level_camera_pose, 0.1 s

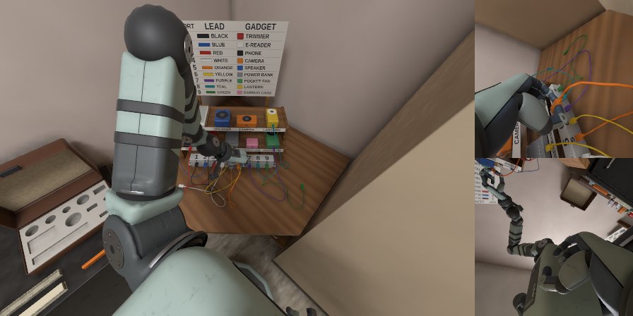R 104 528 -33, 1 -91 42, -94 14 32, 14, tips 15 21 91, 14 58 92, 6 36 62, -9 34 55. L 4 540 382, -3 98 21, -98 1 -18, 3, tips 15 -27 91, 15 -48 92, 5 -38 53, -8 -36 47. Base. Head 39 52. Camera 1510, 0 78 62, 100 0 0
R526632242501409542406514532014t500500500i500500500m500500500r500500500 L501635346497598521402501482003t500500500i500500500m500500500r500500500 B500500500 E500500

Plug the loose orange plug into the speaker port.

Rt501499500i500499500r500500499 L495627355500598522400501493000t502485492i503513492
